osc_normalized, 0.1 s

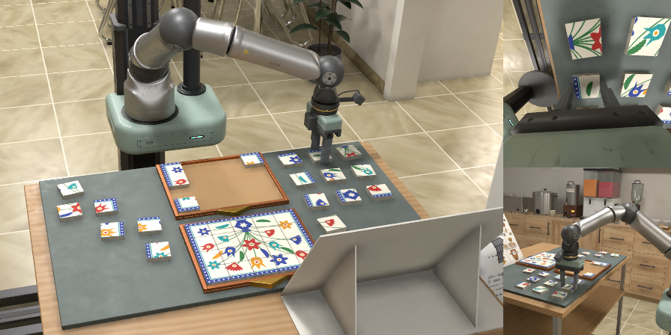R 490 345 32, 0 0 -100, 100 5 0, 48. Base. Camera 2057 -371 1069, -80 27 -54, 30 95 5

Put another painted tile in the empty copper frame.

[0.001, -0.009, 0.039, 0.000, 0.000, 0.000, 0.31, 0.000, 0.000, 0.000]
